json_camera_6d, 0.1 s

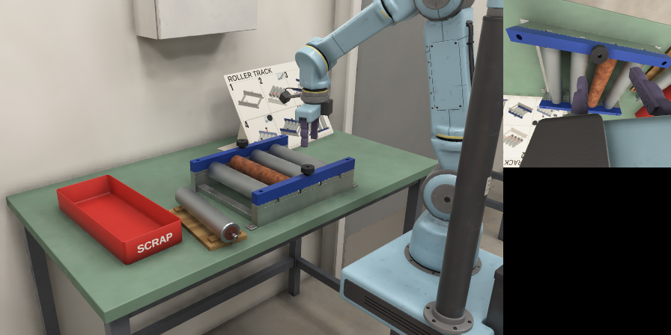R 158 -84 1248, 2 92 39, -46 35 -81, 56. Base. Camera 589, -1 -93 -38
{"arm": {"position": [0.158, -0.084, 1.248], "rotation": [0.885, 0.164, -0.435, -0.465, 0.350, -0.813], "gripper": 0.056}, "base": [0.000, 0.000, 0.000]}

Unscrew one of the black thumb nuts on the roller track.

{"arm": {"position": [0.157, -0.056, 1.257], "rotation": [0.870, 0.180, -0.459, -0.493, 0.340, -0.801], "gripper": 0.056}, "base": [0.000, 0.000, 0.000]}
